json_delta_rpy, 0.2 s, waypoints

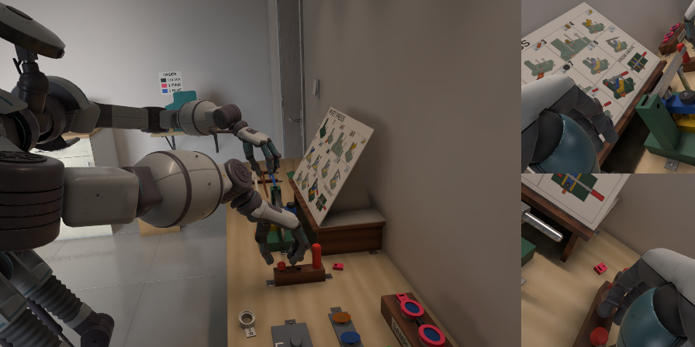R 729 -258 76, -1 1 -100, 100 0 -1, 35, tips 21 30 153, 34 85 155, 9 87 154. L 744 178 171, 21 -20 -96, -72 63 -29, 36, tips 21 -30 153, 33 -86 155, 9 -86 154. Base. Camera 623 -1092 580, 8 95 -31, 99 -10 -6

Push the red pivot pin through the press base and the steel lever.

{"right": {"position": {"x": 0.0, "y": 0.0, "z": -16.0}, "rotation": {"roll": 0.0, "pitch": -0.2, "yaw": 0.0}, "grip": 0.24, "thumb": {"thumb_x": 0.0, "thumb_y": 1.0, "thumb_z": 0.0}, "index": {"index_x": -1.0, "index_y": 0.0, "index_z": 0.0}, "middle": {"middle_x": 0.0, "middle_y": -1.0, "middle_z": 0.0}}, "left": {"position": {"x": -0.2, "y": 0.1, "z": 0.4}, "thumb": {"thumb_x": 0.1, "thumb_y": 0.3, "thumb_z": 0.0}}}
